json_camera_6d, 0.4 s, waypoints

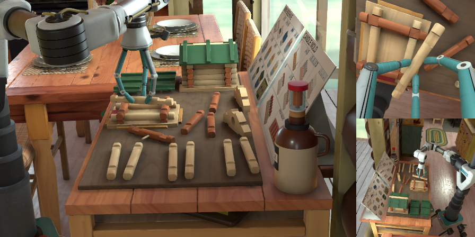R -103 -58 1657, 5 94 35, -27 35 -90, 31, tips 0 -16 201, 21 13 199, -22 12 199. Base. Camera 620, -4 -94 -35
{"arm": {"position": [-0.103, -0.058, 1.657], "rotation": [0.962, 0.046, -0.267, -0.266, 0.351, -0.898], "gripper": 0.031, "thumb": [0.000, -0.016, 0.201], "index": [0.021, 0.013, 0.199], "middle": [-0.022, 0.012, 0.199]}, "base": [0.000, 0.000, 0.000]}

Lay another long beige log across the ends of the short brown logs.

{"arm": {"position": [-0.104, -0.050, 1.682], "rotation": [0.998, -0.034, -0.049, -0.034, 0.352, -0.935], "gripper": 0.016, "thumb": [0.000, -0.005, 0.198], "index": [0.018, 0.005, 0.198], "middle": [-0.020, 0.005, 0.198]}, "base": [0.000, 0.000, 0.000]}
